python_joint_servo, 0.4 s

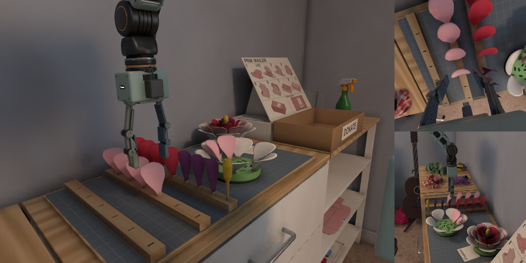R joints -16 41 -12 98 12 43 -2, 541 61 922, -1 0 -100, -1 -100 0, 69. Torso joints 416. Base. Camera 75 369 1108, 69 -68 -25, -71 -70 -3
arm.servo_j([-0.276, 0.719, -0.210, 1.710, 0.201, 0.742, -0.028])
arm.gripper.move(0.069)
torso.move(0.416)
base.move(0.000, 0.000, 0.000)

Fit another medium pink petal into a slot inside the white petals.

arm.servo_j([-0.265, 0.770, -0.196, 1.711, 0.211, 0.689, -0.037])
arm.gripper.move(0.077)
